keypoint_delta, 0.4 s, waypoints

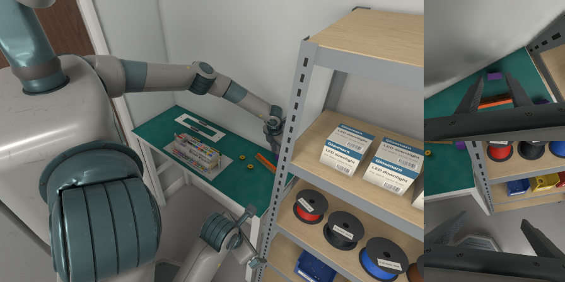R 82 751 366, 35 88 33, 51 12 -85, 128. L 286 834 849, 23 97 12, 47 0 -88, 52. Base. Camera 883, -3 66 75, 100 5 0

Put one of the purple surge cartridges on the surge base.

R500500500 L500520499 B500500500
